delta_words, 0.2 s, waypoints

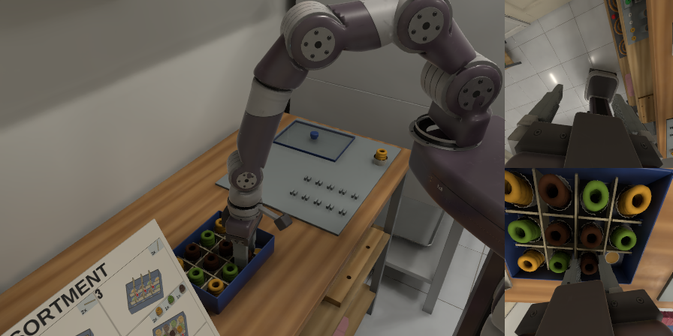R -15 682 667, -1 100 0, 33 0 95, 36. L 203 460 177, 0 100 0, -40 0 91, 94. Base. Camera 727, 0 56 83, 100 0 0

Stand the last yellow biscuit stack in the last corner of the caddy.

R right 1 up 30 away 2 tipaway 0 open 10 L right 0 tipaway 0 B500500500
